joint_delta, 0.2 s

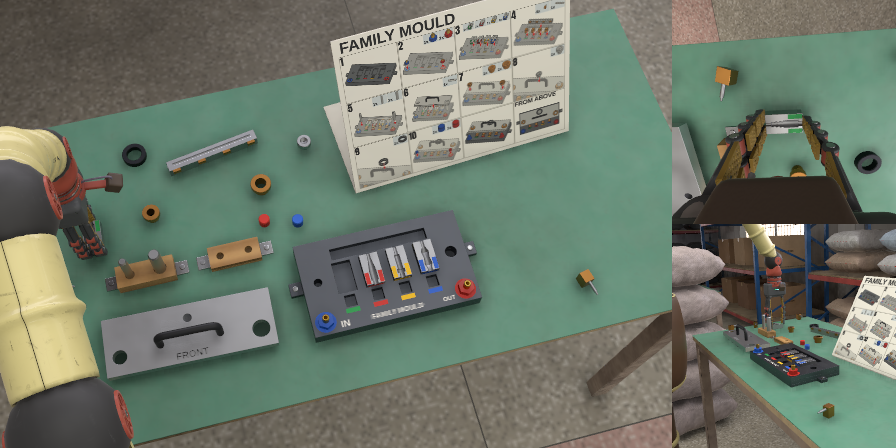R joints 13 37 31 79 0 33 -82, 636 -138 35, 0 0 -100, 93 -36 0, 55. Torso joints 284. Base. Camera -99 -149 1433, 33 -23 -91, -56 -83 1

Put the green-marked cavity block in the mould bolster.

R501488497507500508500490 B500500500
